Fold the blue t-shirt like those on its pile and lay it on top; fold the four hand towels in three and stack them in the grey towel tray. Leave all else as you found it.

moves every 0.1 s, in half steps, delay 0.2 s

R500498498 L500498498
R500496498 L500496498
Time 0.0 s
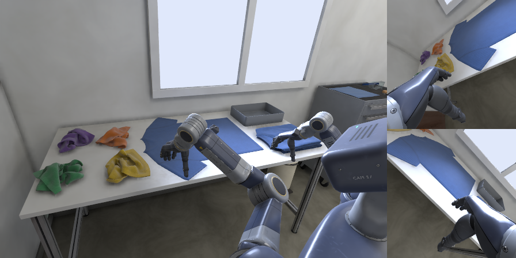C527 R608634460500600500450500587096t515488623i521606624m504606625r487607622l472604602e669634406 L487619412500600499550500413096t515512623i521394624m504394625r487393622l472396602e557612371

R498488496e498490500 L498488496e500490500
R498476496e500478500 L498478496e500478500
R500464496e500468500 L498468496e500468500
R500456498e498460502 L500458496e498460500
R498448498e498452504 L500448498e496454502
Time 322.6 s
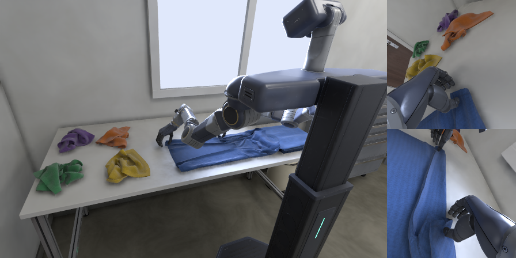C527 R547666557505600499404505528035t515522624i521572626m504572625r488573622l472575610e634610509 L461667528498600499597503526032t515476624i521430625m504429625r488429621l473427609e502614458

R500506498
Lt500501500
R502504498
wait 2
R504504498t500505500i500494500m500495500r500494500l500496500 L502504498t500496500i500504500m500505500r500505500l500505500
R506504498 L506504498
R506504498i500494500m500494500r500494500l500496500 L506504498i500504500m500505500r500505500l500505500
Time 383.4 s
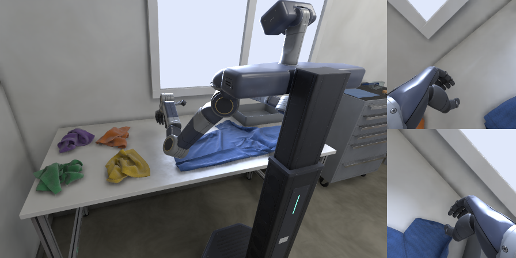C527 R559646610499600503442497582030t516526623i521570625m504572625r488573622l473575609e637604539 L460644546499600503533503406035t515478624i521429625m504428626r488428622l472426609e483623449

R502498498500500500500
hold
R502500498
R506504504500508500500
R512508514500516500500
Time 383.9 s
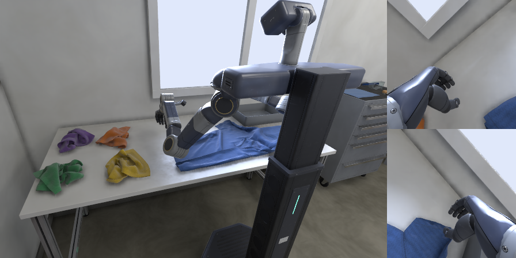C527 R559646610498600503440497580036t515522624i521572625m504572625r488573622l473575609e637604539 L460644546499600503533503406035t515478624i521429625m504428626r488428622l472426609e483623449

R516512520500522500500
R520516524500528500500
R520522526500534500500e484494504
R520524524500538500500
R516524520500538500500
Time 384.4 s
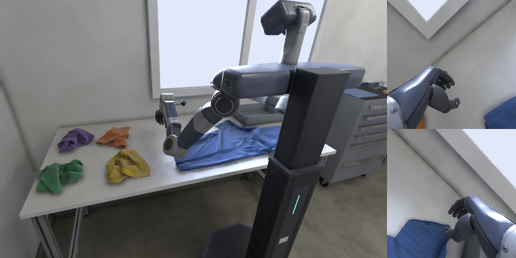C527 R562650615499600502457497590036t515522624i521572625m504572625r488573622l473575609e635604539 L460644546499600503533503406035t515478624i521429625m504428626r488428622l472426609e483623449

R514528514500538498500
R510530510500536498500
R508532508500536500500
R506534504502528500500
R504532500502518500500
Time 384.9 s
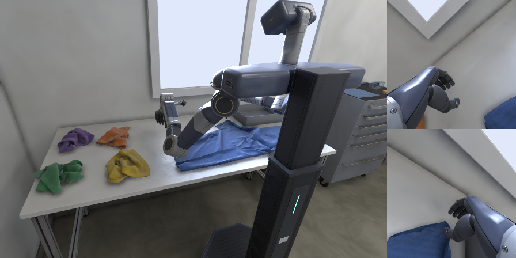C527 R566658620500600502492498600036t515522624i521572625m504572625r488573622l473575609e627604539 L460644546499600503533503406035t515478624i521429625m504428626r488428622l472426609e483623449

R504528500500510500500
R502522498
R502512498
hold
hold
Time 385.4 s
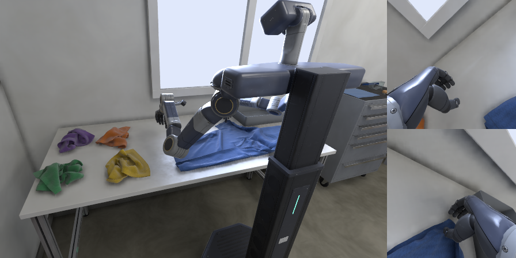C527 R566666620500600502504498600036t515522624i521572625m504572625r488573622l473575609e623605538 L460644546499600503533503406035t515478624i521429625m504428626r488428622l472426609e483623449

hold
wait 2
R502502498
R502504498
R502506498
R502506498
